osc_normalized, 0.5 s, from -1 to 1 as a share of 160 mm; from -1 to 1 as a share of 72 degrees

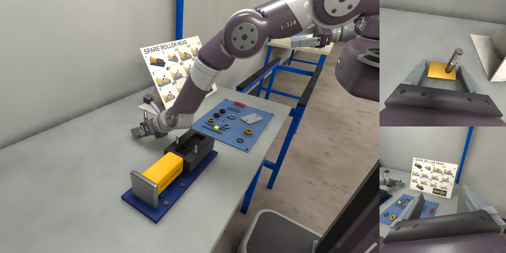R 325 -223 317, 94 26 -22, 31 -92 25, 94. L 654 320 18, 82 -13 -56, -16 -99 0, 74. Base. Camera 174 766 448, 45 -71 -54, -82 -56 6

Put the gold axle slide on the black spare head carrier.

[0.000, 0.000, 0.000, 0.000, 0.000, 0.000, -1.00, 0.003, -0.005, 0.085, 0.006, 0.042, -0.003, -0.57, 0.000, 0.000, 0.000]
